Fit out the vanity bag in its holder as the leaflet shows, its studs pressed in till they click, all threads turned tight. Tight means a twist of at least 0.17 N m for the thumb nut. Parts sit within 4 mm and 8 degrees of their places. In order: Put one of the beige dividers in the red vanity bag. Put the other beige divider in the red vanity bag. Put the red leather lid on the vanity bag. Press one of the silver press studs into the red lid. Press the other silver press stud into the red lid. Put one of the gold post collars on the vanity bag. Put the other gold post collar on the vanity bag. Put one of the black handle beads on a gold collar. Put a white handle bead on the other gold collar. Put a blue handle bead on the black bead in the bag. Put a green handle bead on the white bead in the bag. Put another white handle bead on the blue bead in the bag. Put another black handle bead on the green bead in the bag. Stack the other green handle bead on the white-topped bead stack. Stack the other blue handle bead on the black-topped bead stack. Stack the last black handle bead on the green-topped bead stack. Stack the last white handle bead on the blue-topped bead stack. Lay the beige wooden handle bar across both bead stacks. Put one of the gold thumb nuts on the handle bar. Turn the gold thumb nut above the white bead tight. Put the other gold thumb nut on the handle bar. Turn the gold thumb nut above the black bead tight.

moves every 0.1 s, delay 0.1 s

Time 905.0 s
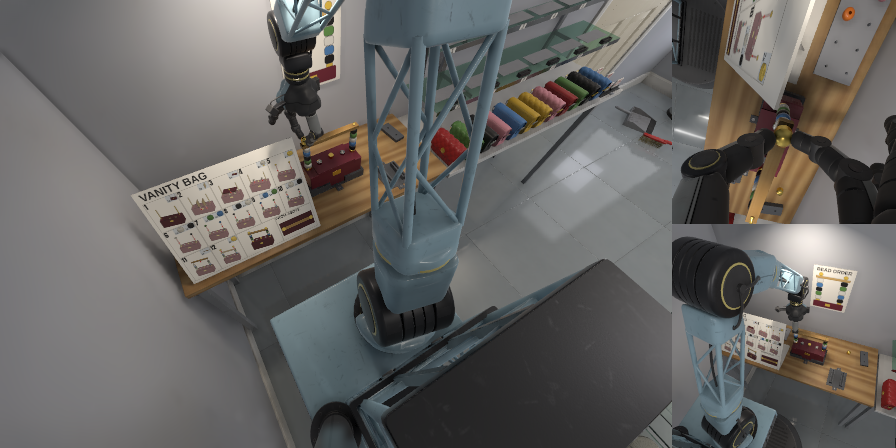C560 R478642409499600500436500577016t500478675i530613666m500518677r470613666e518506324

R500500500500545500500i500492505r500492505
R500500500500545500500i500492505r500492505
R500500500500539500500i500492505r500492504e498500500
R500500500499523500500i500494503r500491504
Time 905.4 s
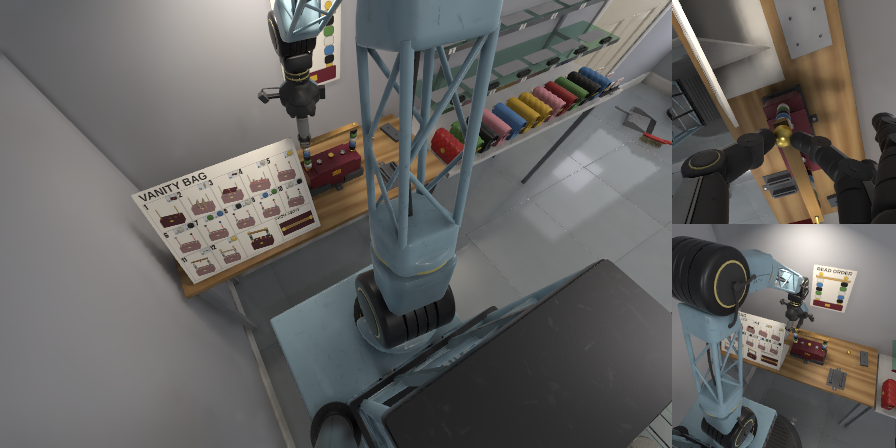C560 R478642409499600500503500600016t500478675i530602673m500518677r470602673e516505323

hold
R500500500500501500500
Ri500498501m500470486
hold
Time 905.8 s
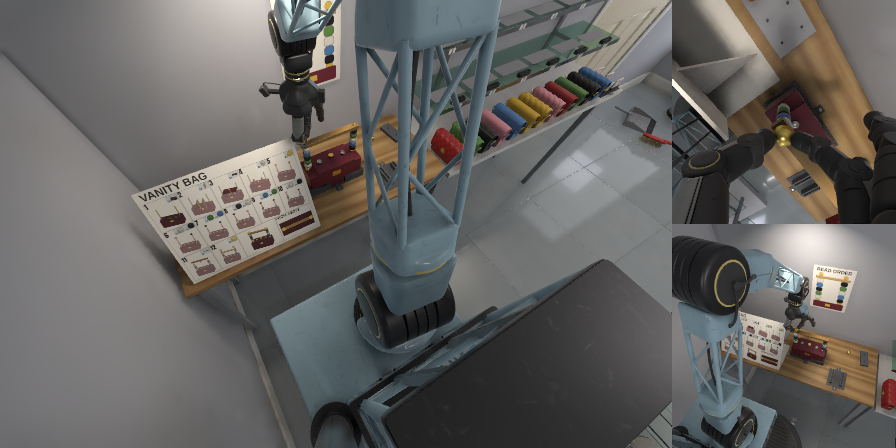C560 R478642409499600500517500599016t500478675i530597675m500518677r470595676e516506323

R500500500500499500500t500514495m500480492
R500499500500496500500t500503499i500501500m500495498
R500499500500492500500t500499500i500501499m500501500
R500499500500485500500
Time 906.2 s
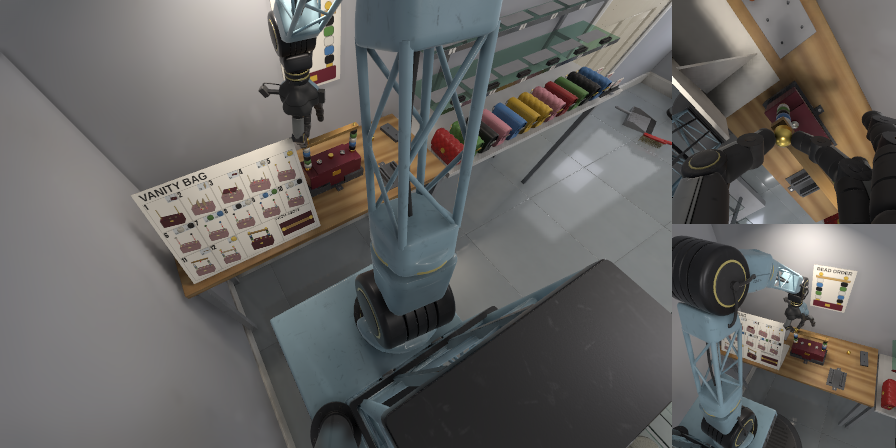C560 R478642409499600500513500599018t500477676i530597676m500519678r470595676e516505323

R500499500500477500500t500499500
R500499500500467500500m500500499
R500500500500459500500t500496500i500502499m500503500r500502499
R500500500500456500500t500494500i500512493m500507500r500513493
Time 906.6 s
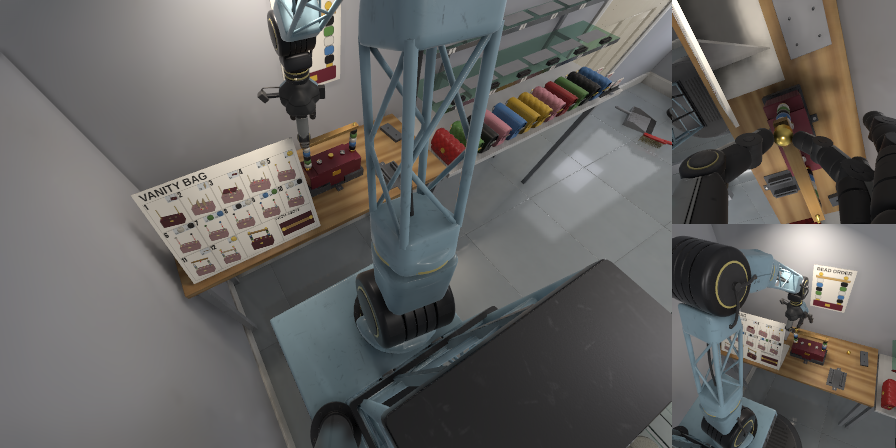C560 R478641409499600500482500598021t500476676i530597675m500520678r470595676e517505323

R500500500500456500500i500520488r500517491
R500500500500456500500t500498500i500520488m500504500r500521487
R500500500500456500500i500516489m500501500r500514491
R499500500500457500500i500509493r500511492
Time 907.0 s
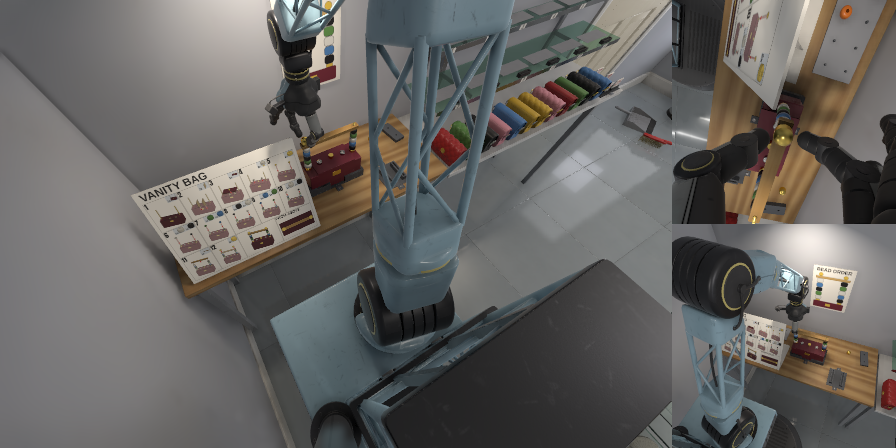C560 R478641409499600500421499561032t500471676i530617663m500526678r470613665e520506324

R500500500500457500500i500505496r500508494
R500500499500456500500i500504497r500506495
R500500499500461500500
R500500500500478500500
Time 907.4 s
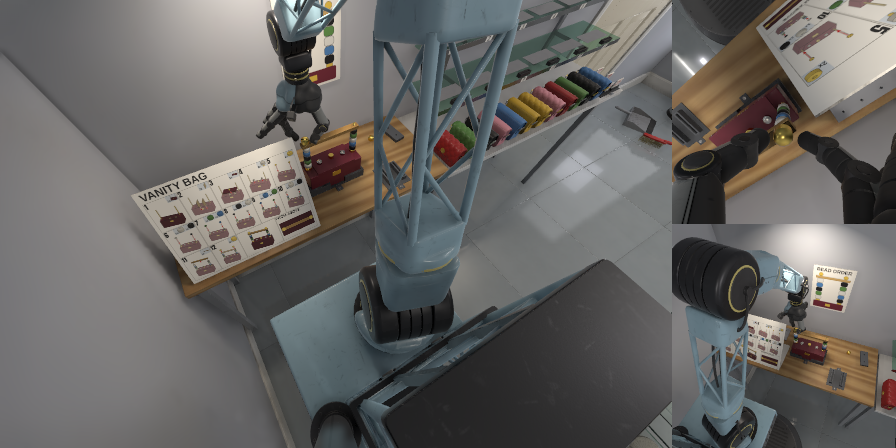C560 R478641409499600500400499510032t500471676i530623658m500526678r470623659e522506325

hold
R500500500500500500500
hold
Rt500503500m500498500
R500500500500501500500t500505500m500495500
R500500500500502500500t500505500
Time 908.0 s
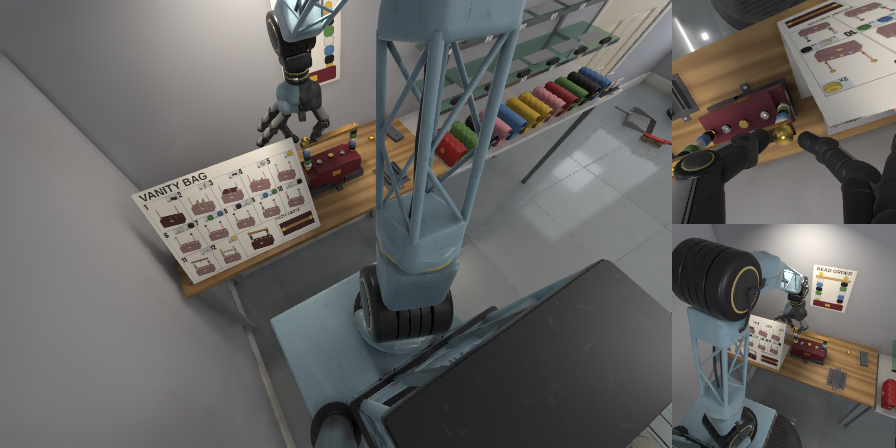C560 R478641409500600500400500490030t500472676i530624658m500525678r470624657e522506325

R500501500500504500500t500505500m500495500
R500501500500506500500t500505500m500495500
R499501499500508500500t500505500m500495500
R499500499500513500500t500502499m500498499
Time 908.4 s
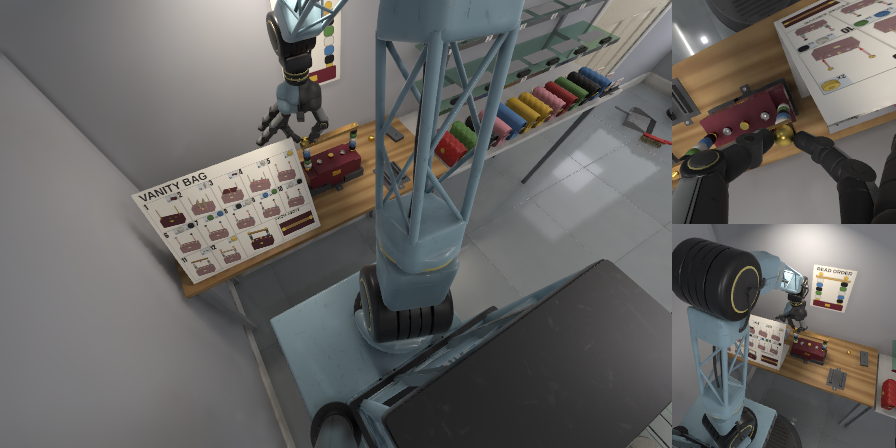C560 R478642409500600500400500496021t500477676i530624658m500521678r470624657e522506325

R500500500500522500500t500510496i500498501m500486494r500496504
R500501500500531500500t500517493i500495505m500475489r500493506
R500500500500539500500t500521491i500491507m500470486r500493506
R500500500500543500500i500492506r500492506
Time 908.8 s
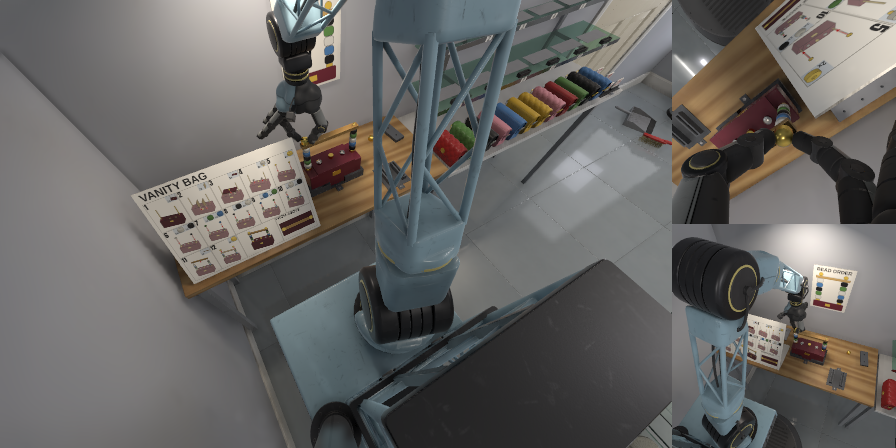C560 R478642409500600500406500533017t500478675i530619662m500519677r470620661e520506325

R500500500500544500500i500492506m500471486r500492506
R500500500500545500500i500492505r500492506
R500500500500545500500i500492505r500492505
R500500500500545500500i500494504r500492505
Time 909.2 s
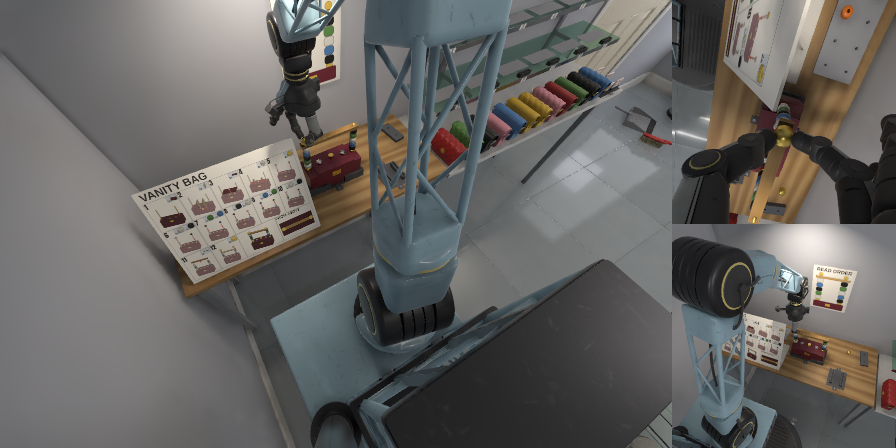C560 R478642409500600500445500583016t500479675i530609669m500518677r470611668e517506324

R500500500500545500500i500493504r500492505
R500500500500545500500r500492505
R500500500500536500500i500497502
R500500500500519500500i500497501
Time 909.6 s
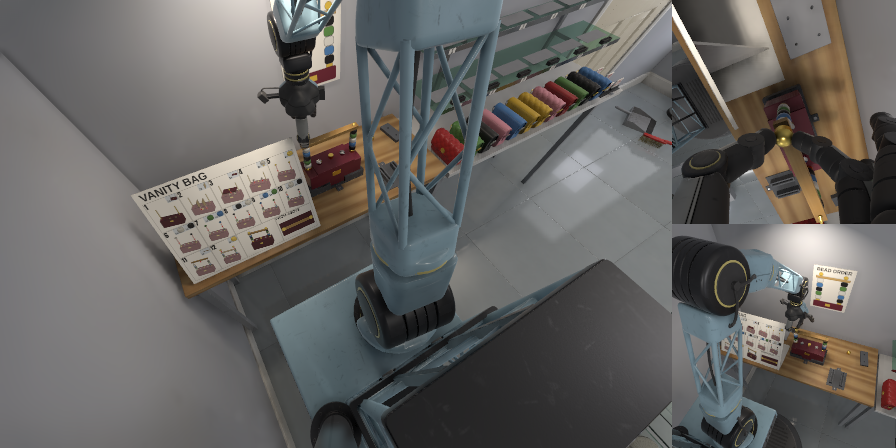C560 R478642409500600500499500600016t500479675i530602673m500518677r470603673e516506323

hold
hold
R500499500500497500500t500516494i500499500m500476490
R500499500500493500500t500506498i500501500m500491497
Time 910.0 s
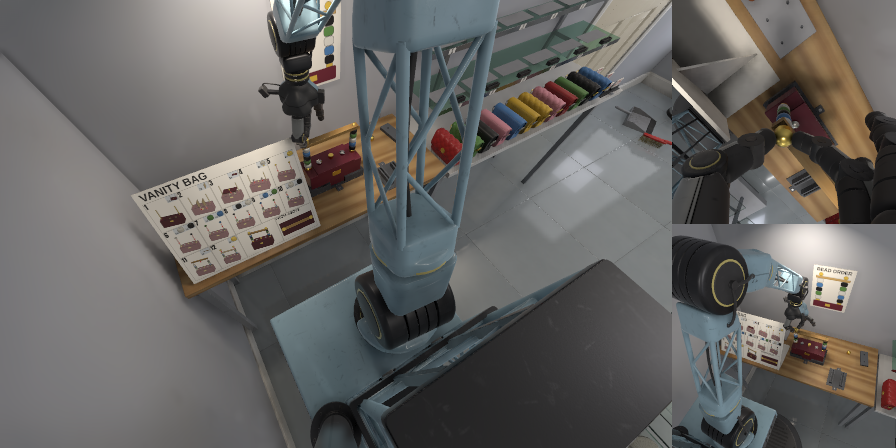C560 R478642409500600500516500599016t500479675i530599675m500518677r470599675e515505322

R500499501500486500500t500499500m500500501
R500498501500478500500m500501500
R500499500500468500500
R500500500500461500500t500500499m500501499
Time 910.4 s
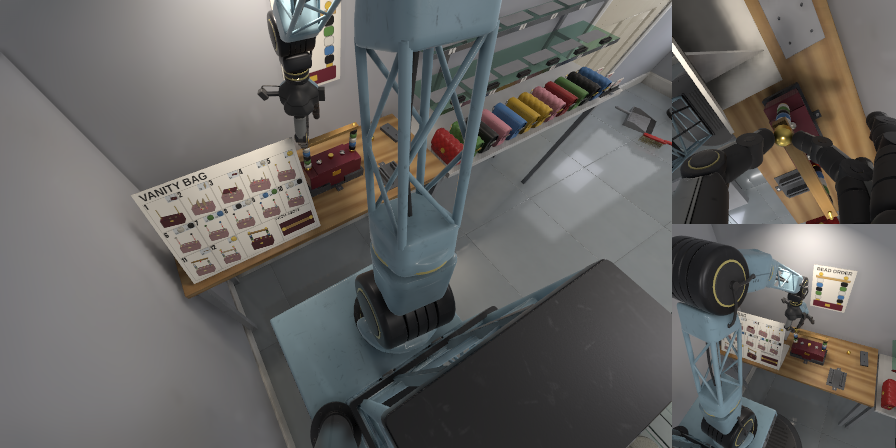C560 R478641409500600500497500600020t500477676i530600674m500520678r470599675e516505323

R500500500500457500500t500498499m500502499
R500500500500456500500t500495500m500504500
R500500500500456500500
R500500500500457500500i500507496r500507496
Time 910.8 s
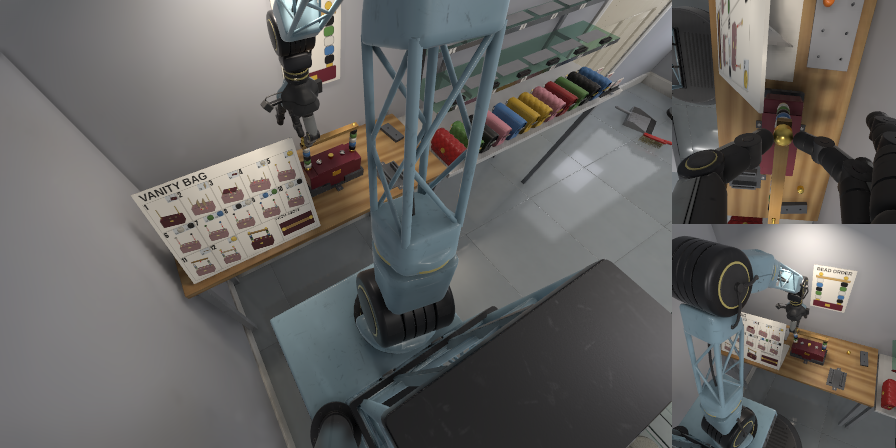C560 R478641409500600500434500575025t500474675i530600675m500522677r470599675e518506324

R500500500500457500500i500514491m500502500r500514491
R500500499500456500500i500515490r500515491
R500500499500456500500i500514490m500502500r500514490
R500500500500459500500i500513490r500512490
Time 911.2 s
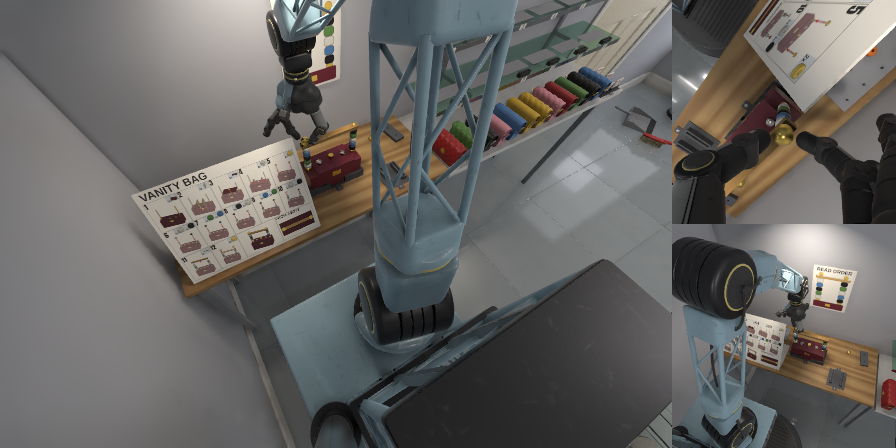C560 R478641409500600500404500529029t500472675i530611668m500525677r470611668e520506324

R500500500500474500500r500510492
Ri500506495
hold
Rr500501499
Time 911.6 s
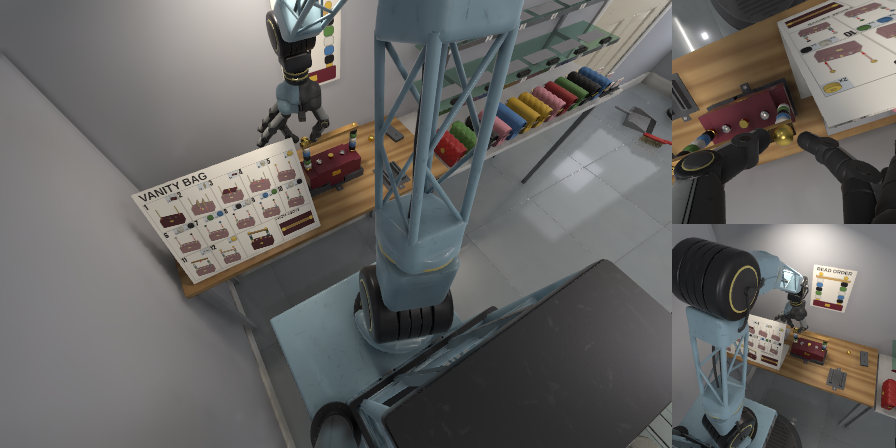C560 R478641409500600500401500490030t500472675i530623658m500526678r470624658e522506325

Rt500501500i500501499m500499500
R500500500500501500500t500504500m500496500
R500501500500502500500
R500501500500503500500t500504500
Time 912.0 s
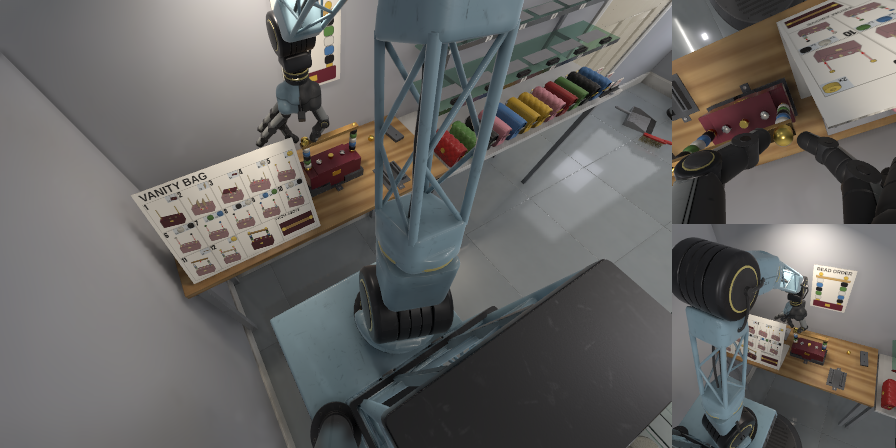C560 R478641409500600500400500491027t500474675i530624657m500524678r470623658e521506325

R500501500500505500500t500504500m500496500e503501502
R500500500500508500500t500504500
R500500500500512500500t500499500m500496500
R499500500500520500500t500502499m500496499
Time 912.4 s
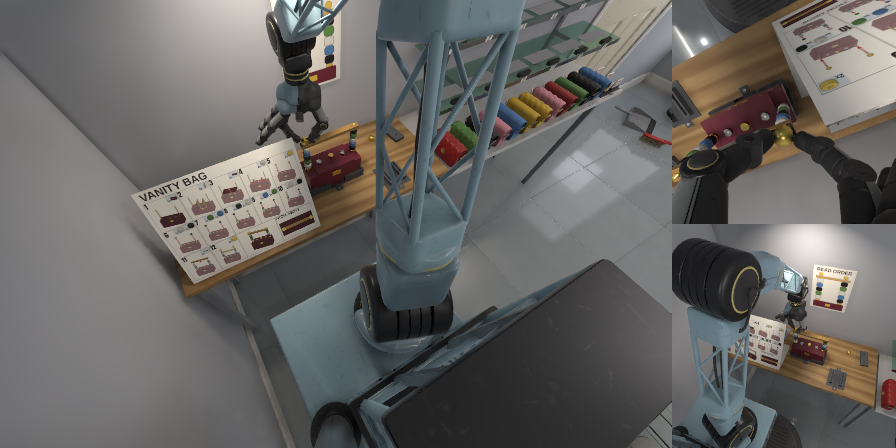C560 R478642409500600500400500498021t500477676i530625657m500521678r470623659e522506325

R500500500500529500500t500510496i500495505m500484494r500499501
R500500500500537500500t500519493i500493506m500475489r500495504
R500500500500542500500t500521492i500493506m500472487r500491507
R500500500500545500500i500492506m500472487r500491507
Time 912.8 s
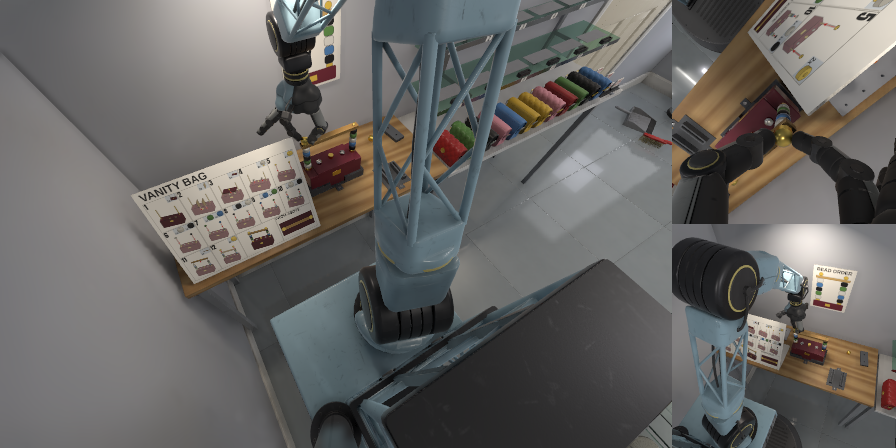C560 R478642409500600500410500544017t500478675i530620661m500518677r470620661e520506325

R500500500500545500500t500520492i500492506r500492506
R500500501500545500500i500492506r500492505
R500500501500545500500i500492505m500471487r500492505
R500500500500545500500i500492505r500492505
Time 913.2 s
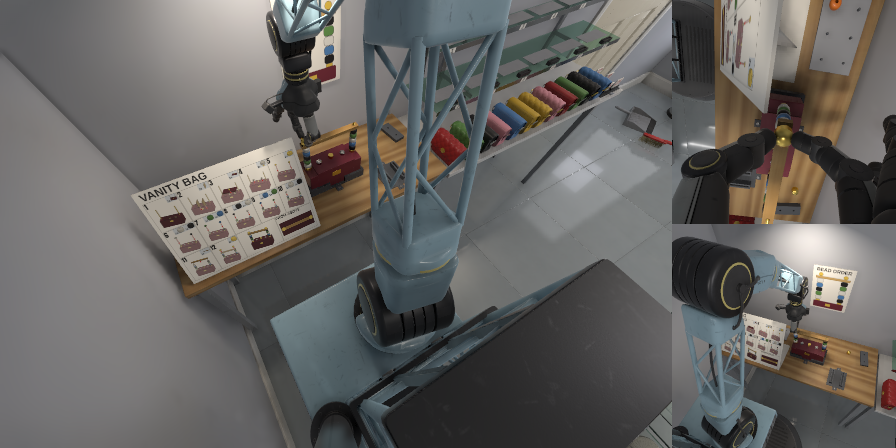C560 R478642409500600500449500586016t500479675i530612667m500518677r470611668e518506324

R500500500500545500500i500493504r500492505
R500500500500539500500i500492504r500493504
R500500500500523500500
Ri500494503
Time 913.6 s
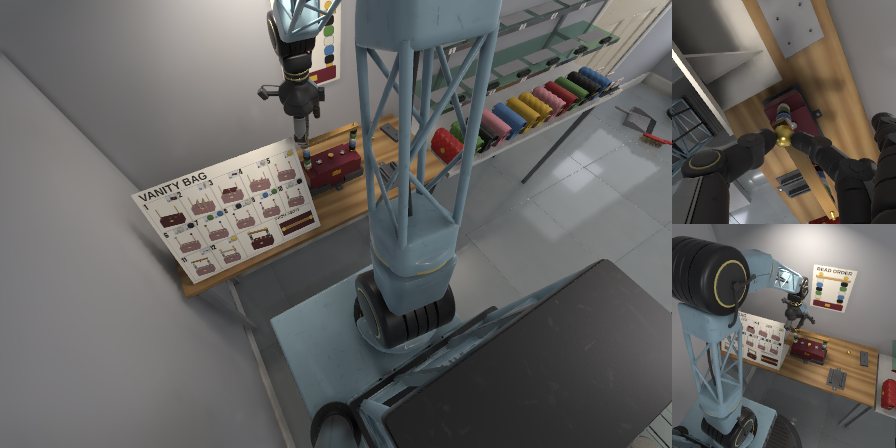C560 R478642409500600500514500599016t500479675i530602673m500518677r470601674e515506323

Ri500494503r500498501
hold
R500500500500499500500t500513495i500498501m500481492
R500500500500496500500t500503499i500502499m500495499r500501500
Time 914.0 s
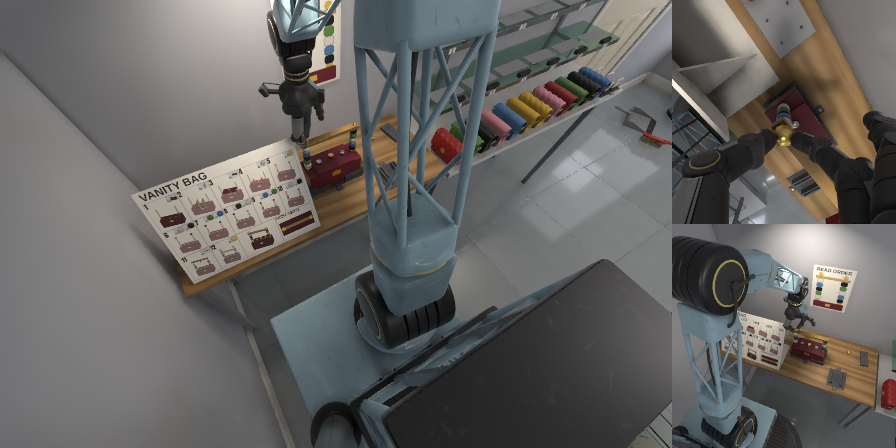C560 R478642409500600500516500599016t500479675i530596676m500518677r470599675e515505322

R500499500500492500500t500499500i500503498m500501500
R500499500500485500500
R500499500500477500500t500499500i500502499
R500500500500467500500m500500499
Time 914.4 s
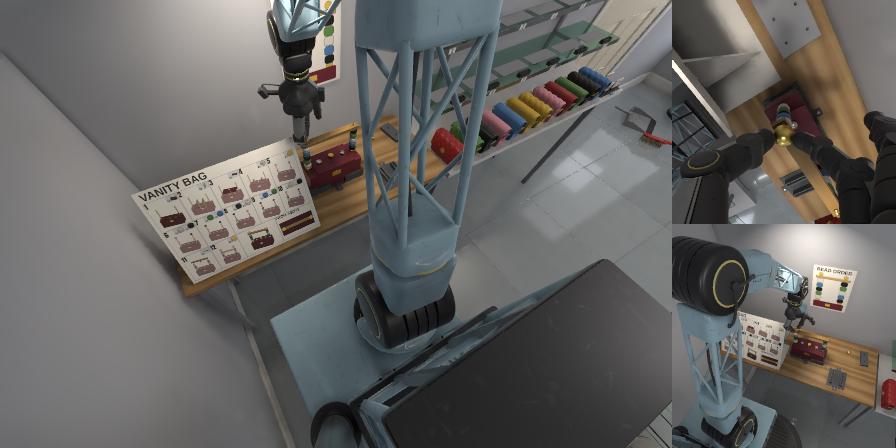C560 R478641409500600500504500600020t500477675i530598675m500520678r470600675e516505322

R500500500500459500500t500496500m500503500
R500500500500456500500t500495500m500504500
R500500500500456500500
R500500500500456500500t500498500i500512493m500503500r500510494
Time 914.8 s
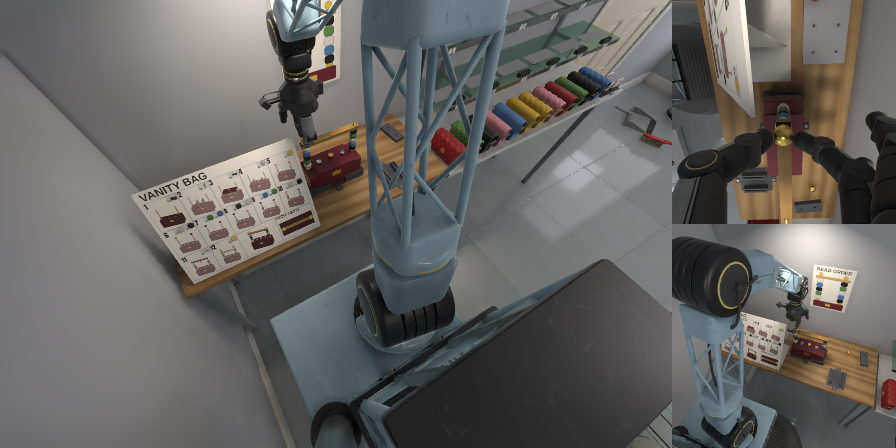C560 R478641409499600500445499583026t500474676i530599674m500523678r470600675e518505324

R500500500500456500500i500516490r500512493
R500500500500457500500i500516490r500518487
R500500500500457500500i500514490r500513490
R500500500500456500500i500511492
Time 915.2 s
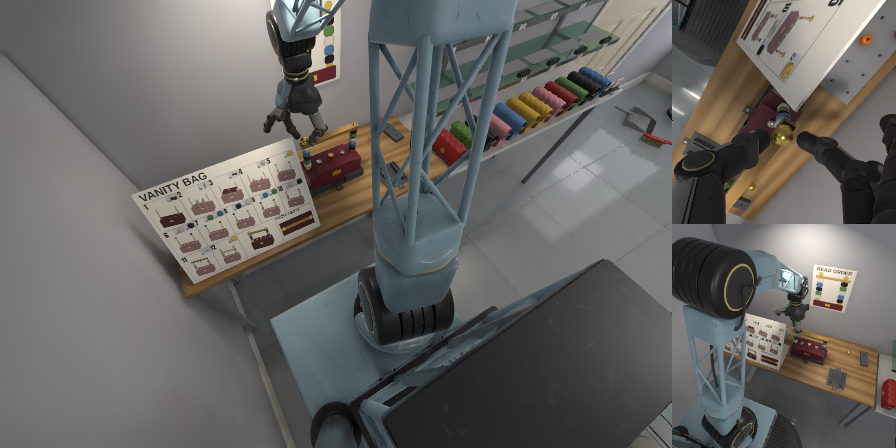C560 R478641409499600500406499534030t500472676i530615665m500525678r470613667e520506325

R500500500500461500500m500501500
R500500500500478500500t500499500i500504496
R500500500500493500500r500506495
hold
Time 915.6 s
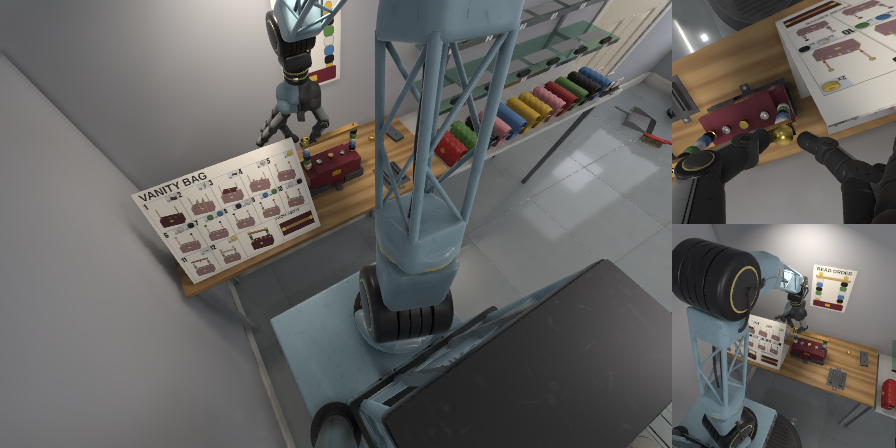C560 R478641409499600500401499490031t500472676i530623658m500526678r470616664e522506325

hold
R500500499500502500500t500502500m500499500r500507494
Rt500504500m500496500
R500501500500503500500
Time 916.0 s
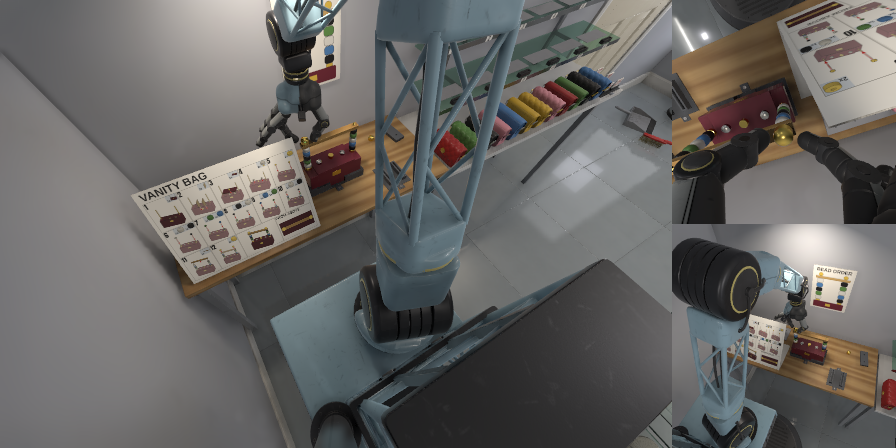C560 R478641409500600500400500491030t500472676i530624657m500526678r470621660e522506325

R500501500500505500500t500504500m500496500
R500500500500508500500t500504500m500496500
R500500500500512500500t500504500m500496500
R500500500500521500500t500499500m500496500
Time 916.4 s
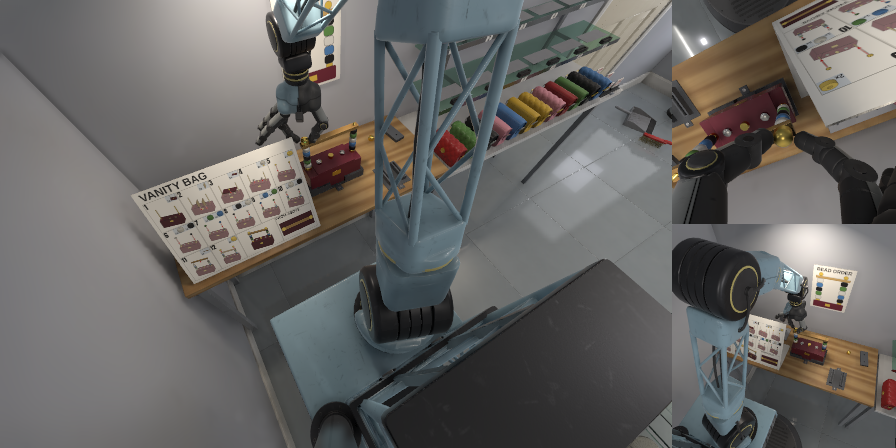C560 R478642409500600500400500500021t500476676i530624657m500521678r470624657e521506325

R500500500500529500500t500503499m500496499
R500500500500537500500t500510496i500497503m500485494r500497503
R500500500500542500500t500519493i500494505m500474488r500493506
R500500501500545500500t500520492i500493506m500471486r500491508
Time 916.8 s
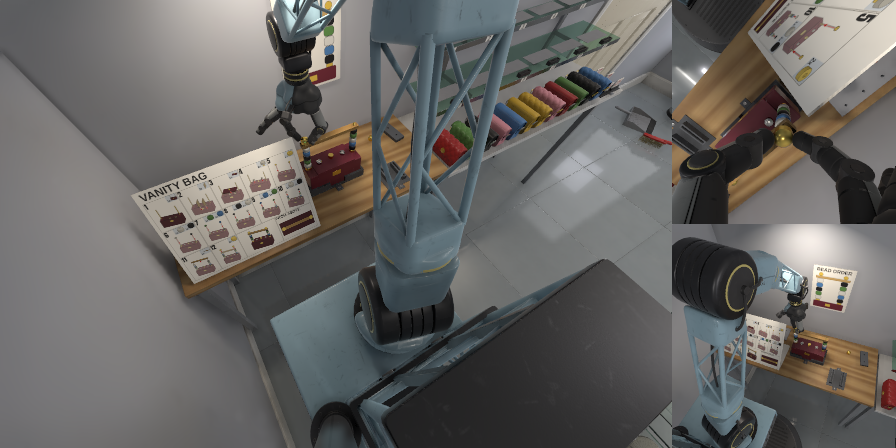C560 R478642409500600500407499537019t500477675i530624657m500519678r470624658e520506325

R500500500500545500500t500520492i500492506r500492506
R500500500500545500500i500492506m500471487r500492506
R501500500500545500500i500492506r500493505
R501500500500545500500i500492505
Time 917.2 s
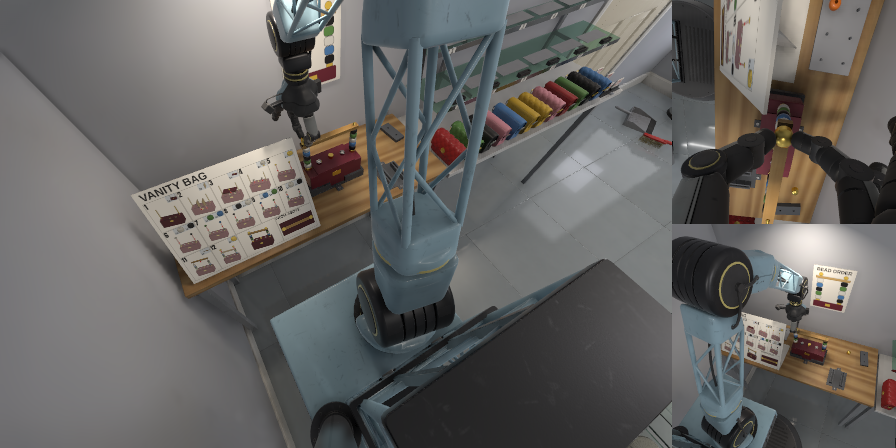C560 R478642409500600500457500590016t500479675i530614665m500518677r470610669e517506323

R501500500500545500500i500492505m500471486
R501500500500539500500i500492505r500501499
R500500500500523500500i500492505
R500500500i500492504
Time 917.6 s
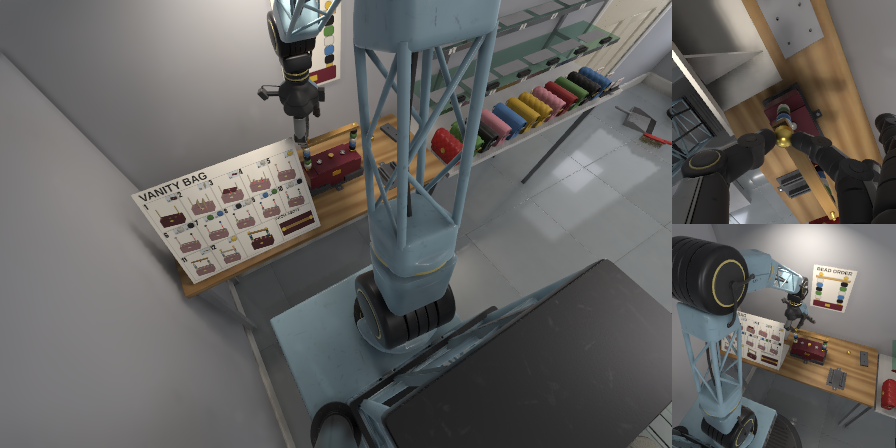C560 R478642409499600500510500600016t500479675i530606670m500518677r470606672e515505322

Ri500492504
hold
Rt500513495i500498501m500481492r500503498
R500500500500497500500t500503499i500502499m500495499r500501499
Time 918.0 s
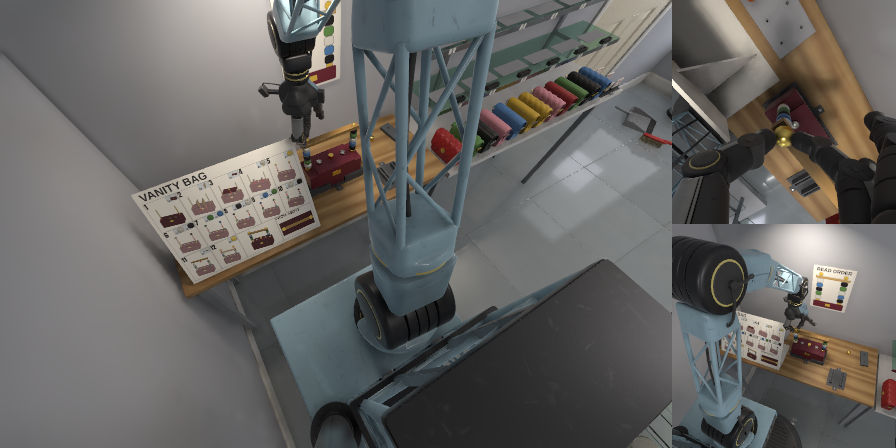C560 R478642409500600500517500599016t500479675i530596675m500518677r470603673e515505322

R500499500500492500500t500499500i500504498m500501500r500501500
R500499500499484500500
R500499500499476500500t500499500i500502499
R500500500500467500500t500499500m500500499
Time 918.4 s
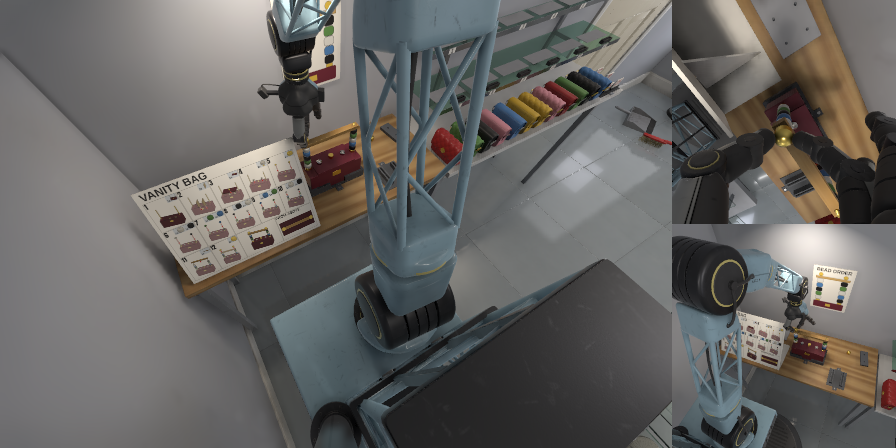C560 R478641409500600500505500600020t500477675i530599674m500520678r470602674e515505322

R500500500500460500500t500496500i500503498m500504500r500502499
R500500500500457500500t500495500m500505500
R500500500500456500500t500497500r500502499
R500499499500456500500t500498500i500511494r500510493
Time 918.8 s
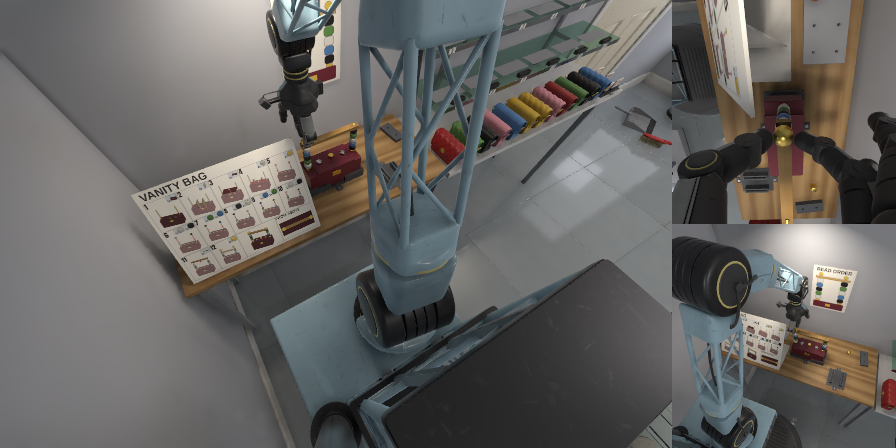C560 R478641409500600500445500584027t500474675i530602672m500524677r470605672e518506323

R500499500500456500500i500513492r500512491
R500500500500456500500t500499500i500514491r500509493
R500501500500456500500i500513490r500513490e509500504
R500500499500457501500i500510492m500501500r500513490
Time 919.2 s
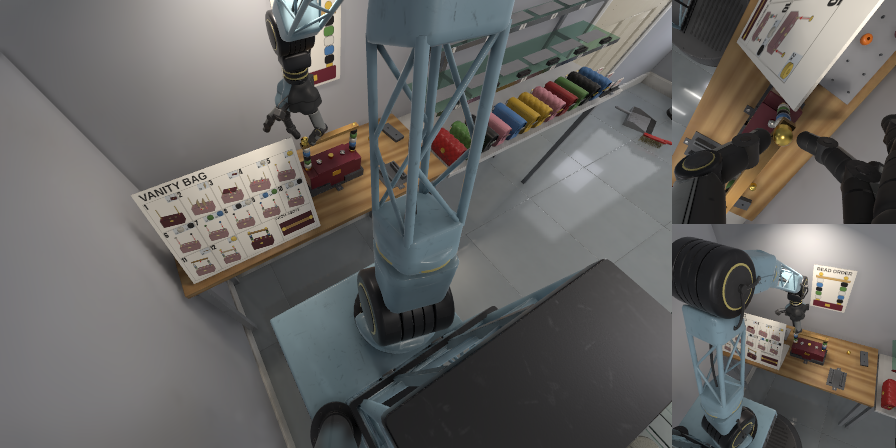C560 R478641409500600500406500533029t500473675i530615664m500525677r470611668e520506325

R501500500500462501500r500511491
R500500500500478500500i500504497
Rr500503497
R499500500500499500500
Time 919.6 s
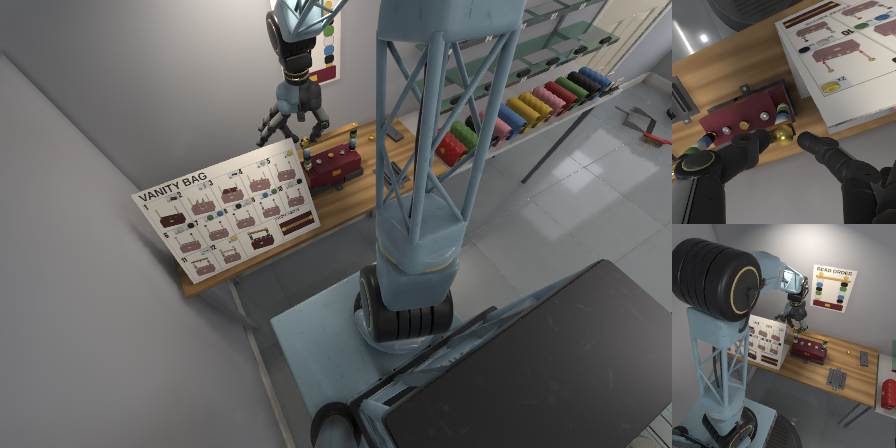C560 R478641409499600500400499491030t500472676i530624657m500526677r470623659e522506325

R500500500500500500500
hold
R500500500500501500500t500502500m500499500
R501500500500502500500t500504500m500496500
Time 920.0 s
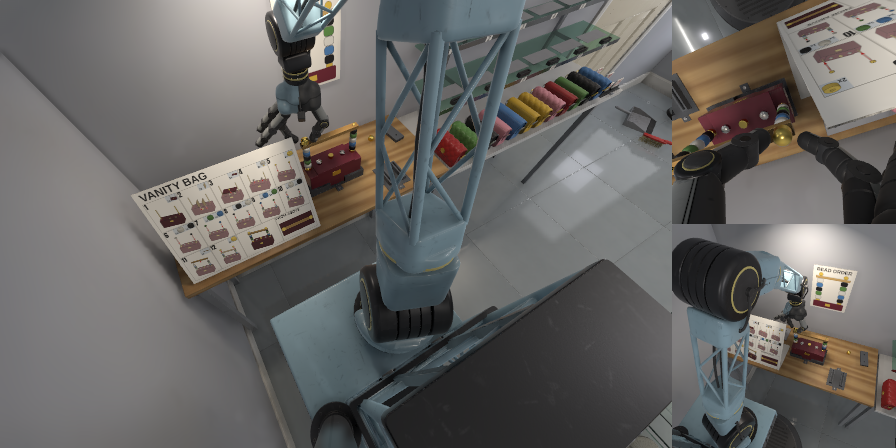C560 R478641409500600500400500490030t500472676i530625657m500526678r470624657e522506325

R501501500500502500500
R500501500500503500500t500504500
R500501500500505500500t500504500m500496500
R500501500500509500500t500501501m500496501
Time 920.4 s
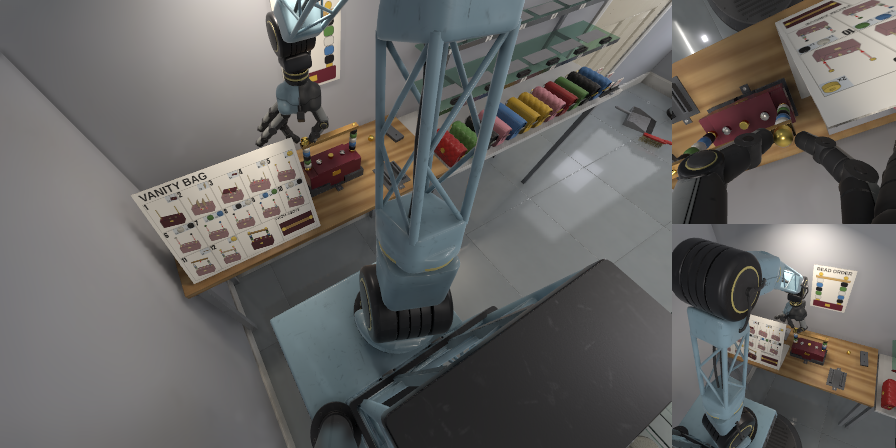C560 R478642409500600500400500494023t500476676i530625657m500522677r470624657e522506325

R500500500500514500500t500499500
R500500501500522500500t500501500m500499500
R500500501500531500500t500510496i500497502m500487494r500496504
R500500500500538500500t500518493i500494505m500476489r500493506
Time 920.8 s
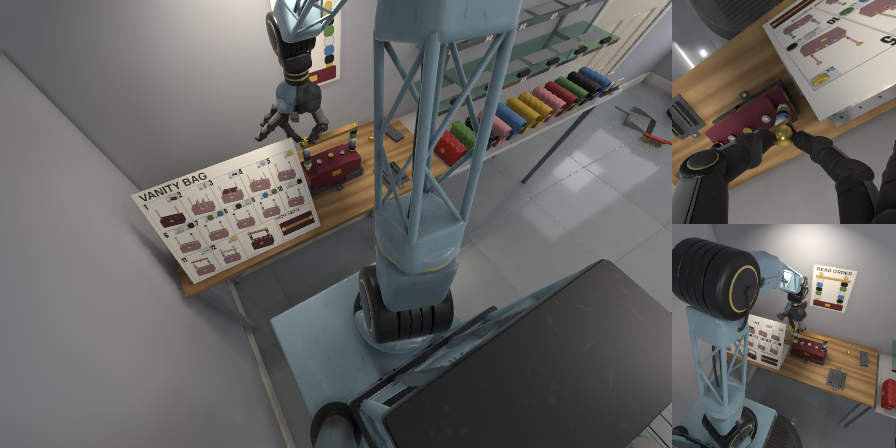C560 R478642409500600500402500520021t500476676i530625657m500520678r470624657e521506325

R500500500500543500500t500522491i500492506m500471486r500493506
R500500500500544500500t500520492i500492506r500492506
R500500500500545500500t500520492i500492506r500492506
R500500500500545500500i500492505r500492506
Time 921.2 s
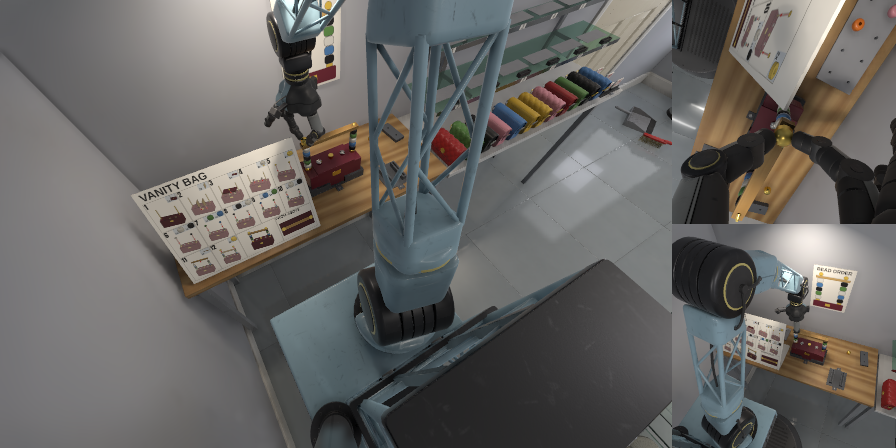C560 R478642409500600500426500568017t500479675i530617663m500518677r470617663e519506324

R500500500500545500500i500492505r500492505
R500500500500545500500i500492505r500492505
R500500500500545500500i500492505r500492505
R500500500500536500500i500492505r500492505
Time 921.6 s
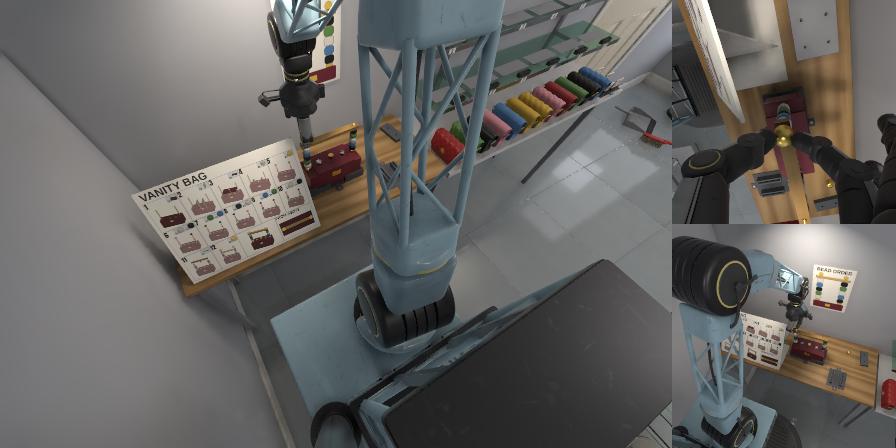C560 R478642409499600500483500599016t500479675i530608669m500518677r470607670e516506323

R500500501500519500500i500492504
Ri500492504
hold
R500500500
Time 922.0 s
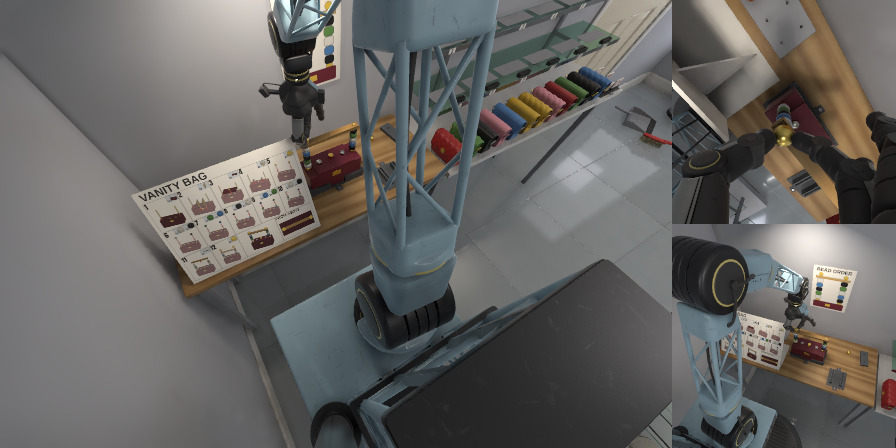C560 R478642409499600500517500599016t500479675i530598674m500518677r470600675e515506323

R500500500500499500500t500511496i500499500m500484494
R500499500500496500500t500501500i500502499m500498500
R500499500500490500500t500499500m500501500
R500499500500483500500
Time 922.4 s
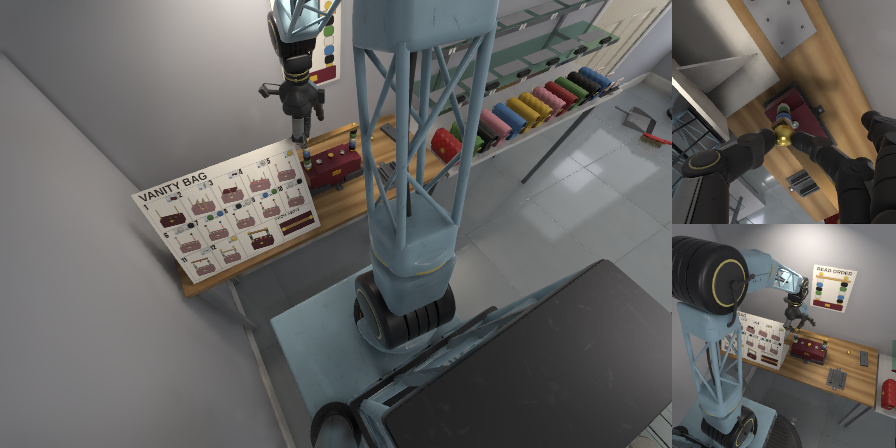C560 R478642409500600500512500599019t500477676i530596675m500519678r470600675e515506323

R500499500500475500500t500500499m500500499
R500499500500465500500t500499499m500501499
R500500500500459500500t500496500m500504500
R500500500500456500500t500496500m500504500
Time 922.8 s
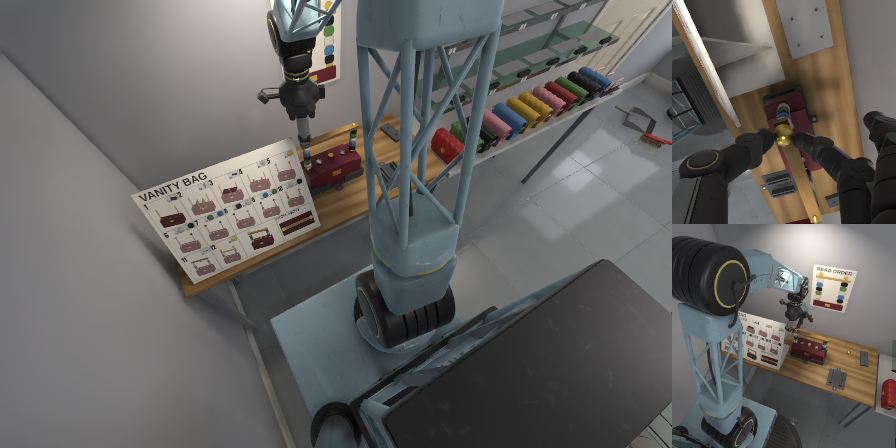C560 R478641409500600500479500598021t500476675i530597675m500520677r470600675e516505323

R500500500500456500500i500508496r500507496
R500500500500456500500i500516491m500502500r500514491
R500500500500456500500i500519488m500502501r500514491
R500500500500456500500i500516489r500514490
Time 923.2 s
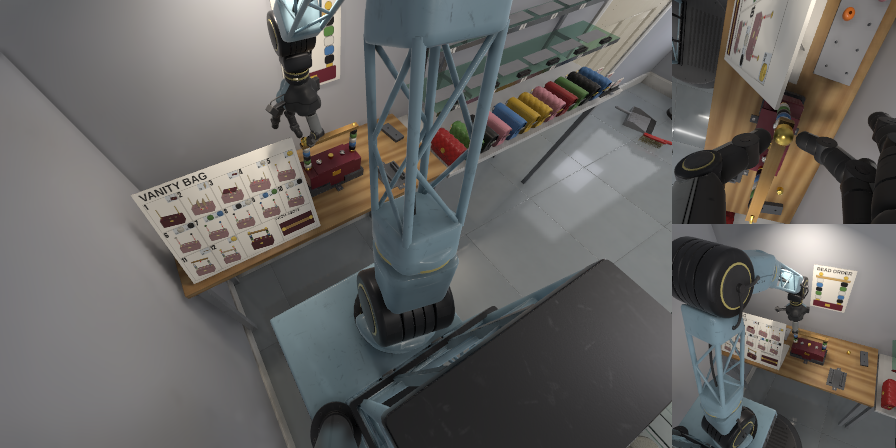C560 R478641409500600500424500565028t500473675i530604672m500524677r470605672e519506324

R499500499500457500500t500499501i500512491r500513490
R500500499500457500500i500508493r500510492
R500500500500465500500i500505496r500507494
R500500500500481500500
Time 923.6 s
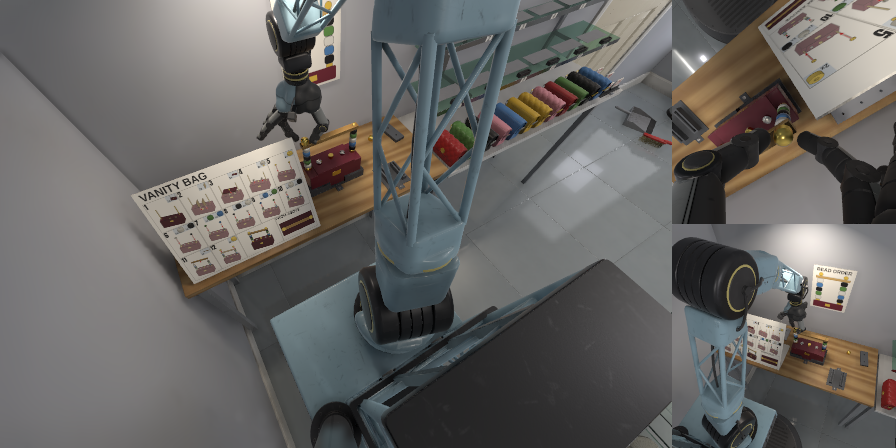C560 R478641409500600500400500500031t500472676i530622659m500526678r470622659e521506325

R500500500i500502499
hold
hold
R500500500500501500500t500504500m500497500
